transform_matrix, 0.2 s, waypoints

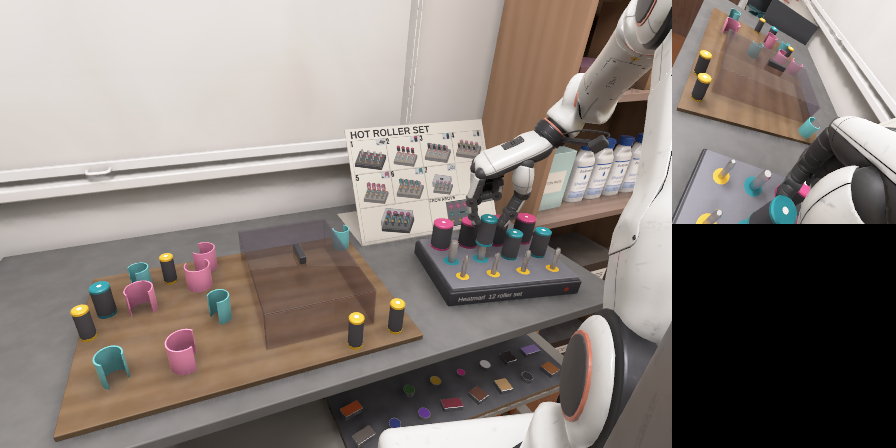R 597 -151 145, 1 1 -100, 26 97 1, 14, tips 21 42 176, 21 92 178, 9 64 89, -14 60 80, -31 60 72. Base. Camera -115 283 540, 87 -12 -47, -13 -99 2
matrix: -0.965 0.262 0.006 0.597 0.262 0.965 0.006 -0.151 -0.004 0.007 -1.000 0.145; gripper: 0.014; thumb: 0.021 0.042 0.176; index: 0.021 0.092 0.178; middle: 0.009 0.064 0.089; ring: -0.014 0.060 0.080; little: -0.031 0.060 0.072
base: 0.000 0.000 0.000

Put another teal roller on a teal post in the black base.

matrix: -0.965 0.262 0.007 0.596 0.262 0.965 0.005 -0.150 -0.006 0.007 -1.000 0.125; gripper: 0.000; thumb: 0.022 0.057 0.173; index: 0.023 0.079 0.174; middle: 0.009 0.063 0.089; ring: -0.015 0.060 0.079
